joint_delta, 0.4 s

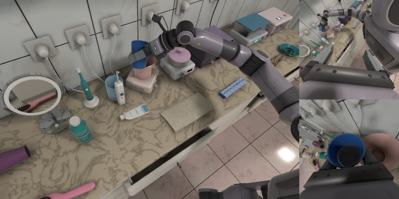R joints 43 81 -23 82 -102 55 30, 538 -604 229, 80 -9 -59, -37 -85 -37, 68. L joints 98 38 -43 106 133 -79 138, 295 57 446, -15 -84 -52, -80 41 -43, 94. Torso joints 330. Camera 507 -63 701, -3 -57 -82, -100 0 4

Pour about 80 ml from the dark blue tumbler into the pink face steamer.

R502497500495499500495495
